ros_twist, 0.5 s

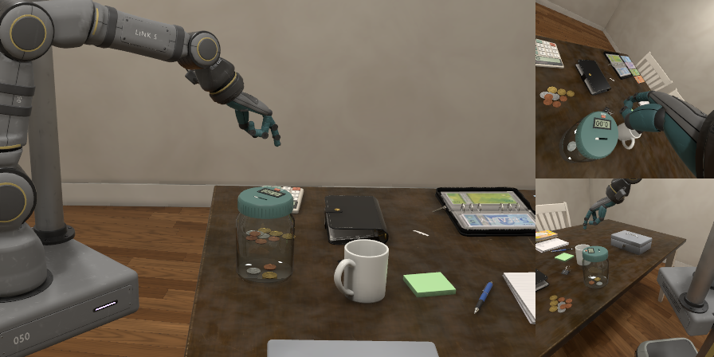R 174 454 258, 0 0 -100, 44 90 0, 0, tips 27 65 79, 24 92 102, 5 34 54. Camera 1306 -638 752, -67 67 -33, 70 71 1

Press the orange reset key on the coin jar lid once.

twist: {linear: {x: 0.002, y: -0.001, z: 0.008}, angular: {x: 0.00, y: 0.00, z: 0.00}}
gripper: {position: 0.000}
thumb: {thumb_x: 0.000, thumb_y: 0.000, thumb_z: 0.000}
index: {index_x: 0.000, index_y: 0.000, index_z: 0.000}
middle: {middle_x: 0.000, middle_y: 0.000, middle_z: 0.000}
